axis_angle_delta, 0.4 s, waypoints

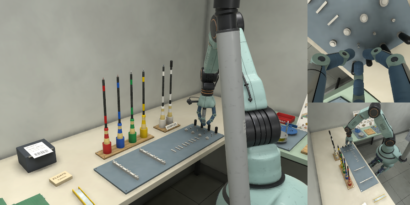R 341 -300 68, 0 0 -100, 37 -93 0, 16, tips 0 -16 146, 14 8 146, -14 8 147. Base. Camera -342 762 603, 67 -67 -33, -71 -71 1

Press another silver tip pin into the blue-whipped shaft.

position: -0.1 -0.2 -0.9; rotation: -1.00 0.09 0.01 0.3; gripper: 1.7; thumb: 0.0 -0.1 0.0; index: 0.0 0.0 0.0; middle: 0.0 0.0 0.0
base: 0.0 0.0 0.0
